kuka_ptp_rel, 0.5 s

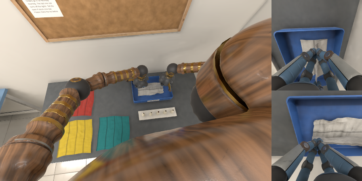R joints 88 72 -136 107 44 -51 21, 439 -496 913, 13 -5 -99, 91 40 10, 0, tips 0 -8 182, 10 0 184, 0 12 185, -10 3 184. L joints -16 57 -99 64 55 -66 -66, 517 -298 920, 13 -5 -99, 91 39 10, 0, tips 0 7 181, 10 -3 183, -1 -11 184, -10 -1 181. Torso joints 638. Base. Head -28 64. Camera 91 -34 1860, 38 -20 -90, -46 -89 0

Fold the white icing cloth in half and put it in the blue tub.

R: PTP_REL {A1 4.32, A2 -4.27, A3 -4.26, A4 0.30, A5 -12.47, A6 0.99, A7 4.58}
R: GRIP(0.0)
L: PTP_REL {A1 2.41, A2 -3.59, A3 -4.18, A4 4.38, A5 -9.78, A6 2.98, A7 7.90}
